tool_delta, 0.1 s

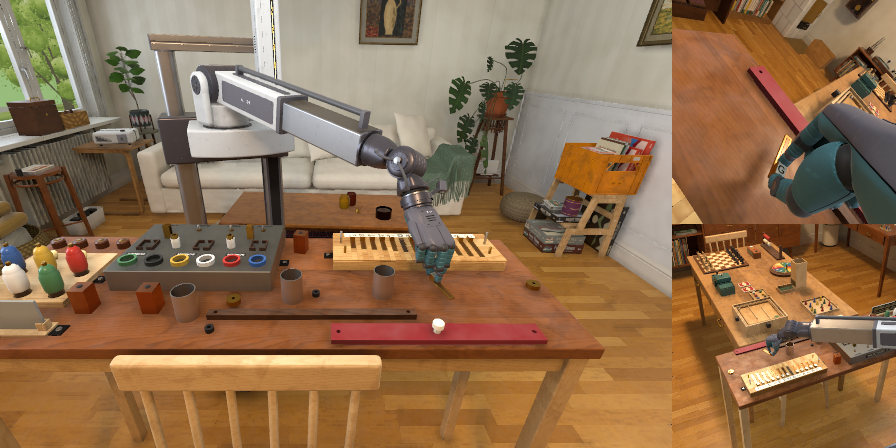R 206 380 562, 1 100 -3, 35 -3 -94, 0, tips 15 42 121, 15 67 123, 6 35 78, -8 28 67, -17 31 58. Base. Camera 426, 1 44 90, 100 -2 0

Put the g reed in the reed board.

R507468463499495506501t502514494i502486497m501499496r500500498l500500500 B500500500
